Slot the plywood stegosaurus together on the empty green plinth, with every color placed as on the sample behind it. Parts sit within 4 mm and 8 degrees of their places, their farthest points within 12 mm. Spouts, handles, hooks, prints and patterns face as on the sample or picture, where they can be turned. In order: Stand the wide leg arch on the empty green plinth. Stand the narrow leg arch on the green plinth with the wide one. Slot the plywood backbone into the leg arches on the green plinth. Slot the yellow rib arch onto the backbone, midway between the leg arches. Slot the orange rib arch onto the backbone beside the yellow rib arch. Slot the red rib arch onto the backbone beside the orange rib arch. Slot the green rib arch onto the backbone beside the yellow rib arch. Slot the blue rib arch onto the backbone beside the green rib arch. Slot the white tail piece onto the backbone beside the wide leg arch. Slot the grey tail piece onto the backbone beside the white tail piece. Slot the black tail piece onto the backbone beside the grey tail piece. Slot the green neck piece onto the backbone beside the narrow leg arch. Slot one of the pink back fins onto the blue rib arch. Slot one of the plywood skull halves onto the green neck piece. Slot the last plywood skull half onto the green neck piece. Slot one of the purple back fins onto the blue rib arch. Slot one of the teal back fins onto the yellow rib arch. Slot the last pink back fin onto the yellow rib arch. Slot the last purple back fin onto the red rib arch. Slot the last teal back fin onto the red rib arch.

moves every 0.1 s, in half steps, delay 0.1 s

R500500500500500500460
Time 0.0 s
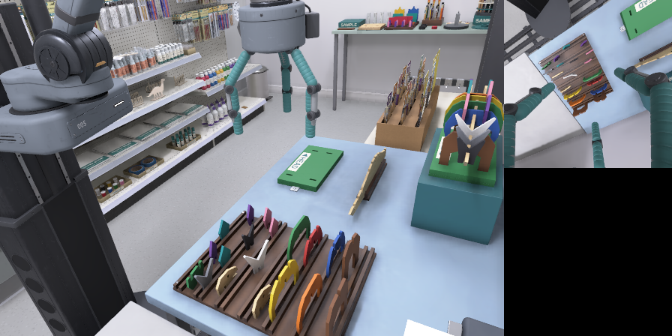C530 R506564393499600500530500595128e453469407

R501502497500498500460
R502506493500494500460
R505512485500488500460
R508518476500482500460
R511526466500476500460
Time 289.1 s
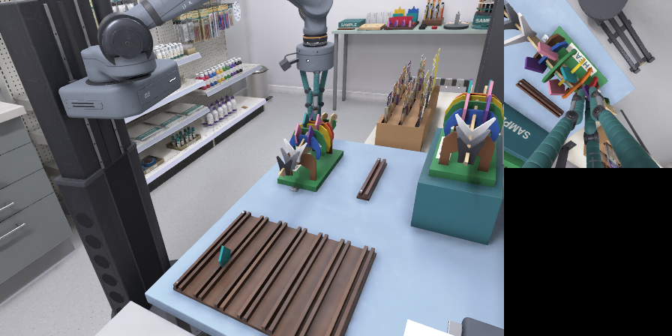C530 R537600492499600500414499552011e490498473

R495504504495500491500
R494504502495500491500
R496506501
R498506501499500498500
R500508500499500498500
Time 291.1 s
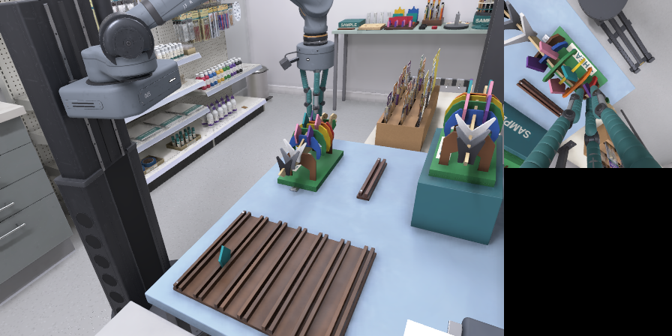C530 R537596492498600500414498552018e490496472

R485434472
R468436444500500500510
R456458423
R450486414e453476443
R449508412
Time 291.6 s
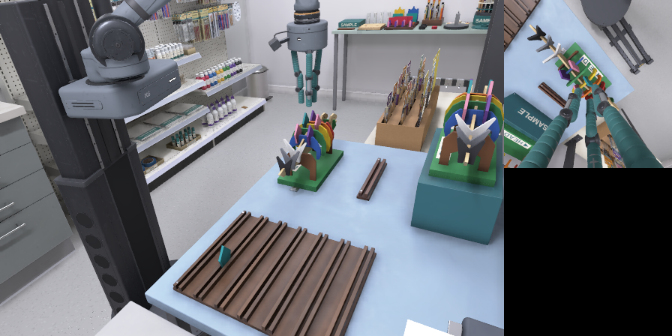C530 R528583476499600500414499552028e478484461

R449518412
R452522413
R452524413
R451528412498498501500
R450528414
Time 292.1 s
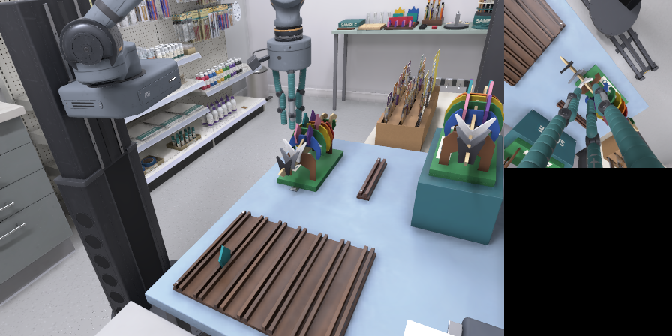C530 R514590452499600500414499551028e468481447

R450528414
R452528413e469506452
R452528413e469510452
R450528414
R452528413
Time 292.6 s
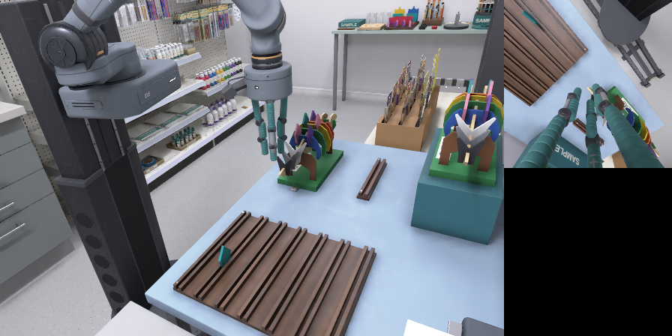C530 R501597429499600500414499551028e459483433

R452530413
R452530413
R451528412
R449528412
R450528414
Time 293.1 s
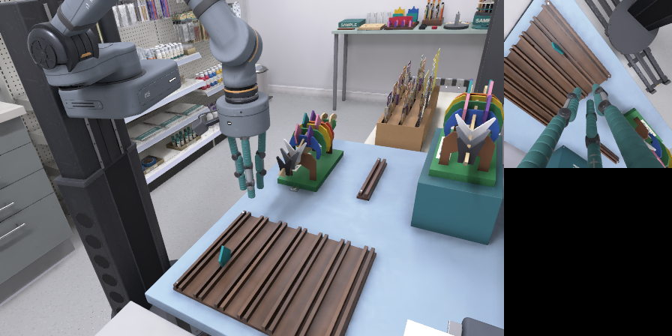C530 R487606405499600501414499551028e453486418

R450530414e467524448
R455530416
R461532431
R473534452
R486530473497500499500
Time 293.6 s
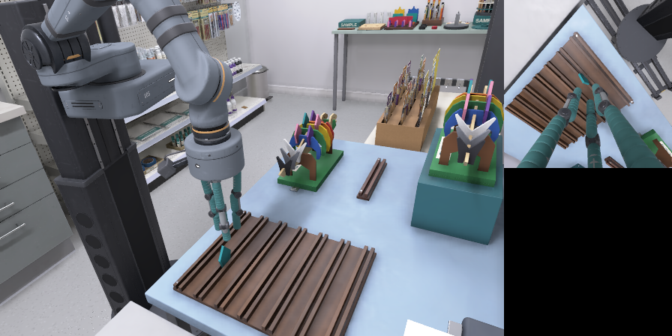C530 R475615385499600501414498551028e447494405

R492522486
R496512495
hold
hold
hold
